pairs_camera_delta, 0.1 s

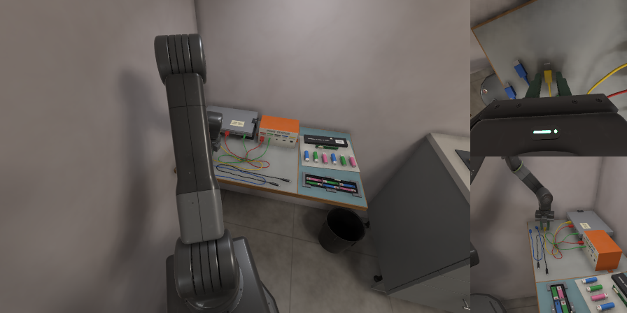R -127 -1 975, -18 62 77, 47 -63 62, 30. Camera 1516, 0 -70 -72

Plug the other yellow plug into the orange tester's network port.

position x=+0 y=+1 z=+2 rotation rx=+0.1 ry=+0.0 rz=+0.0
